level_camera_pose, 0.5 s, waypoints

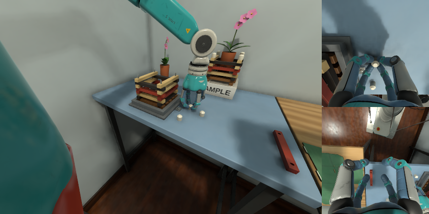R 200 81 28, 0 100 1, -25 -1 97, 44, tips 0 -28 123, 28 0 123, 0 29 123, -28 0 123. L 120 228 364, 0 100 1, 98 0 20, 15, tips 0 14 123, 14 0 122, 0 -14 123, -14 0 123. Base. Head 45 33. Camera 246, 0 54 84, 100 0 0
R550520257500600501475499597044t500500500i500500500m500500500r500500500 L530557341500600501598500520015t500500500i500500500m500500500r500500500 B500500500 E500500

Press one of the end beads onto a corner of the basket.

Ri501500500 L530557341500600501598500520000t500472479i464500470m500538468r537500469
